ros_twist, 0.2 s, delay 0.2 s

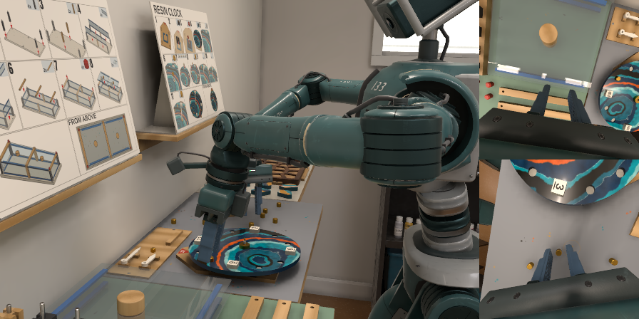R 416 -135 51, -10 19 -98, 87 49 0, 27. L 383 347 141, 20 -1 -98, -1 -100 0, 35. Base. Camera 149 1116 482, 23 -95 -22, -97 -24 2

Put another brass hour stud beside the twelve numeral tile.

right_twist: {linear: {x: -0.003, y: 0.000, z: -0.001}, angular: {x: 0.00, y: 0.00, z: 0.00}}
right_gripper: {position: 0.027}
left_twist: {linear: {x: 0.000, y: 0.000, z: 0.000}, angular: {x: 0.00, y: 0.00, z: 0.00}}
left_gripper: {position: 0.035}
cmd_vel: {linear: {x: 0.000, y: 0.000}, angular: {z: 0.00}}
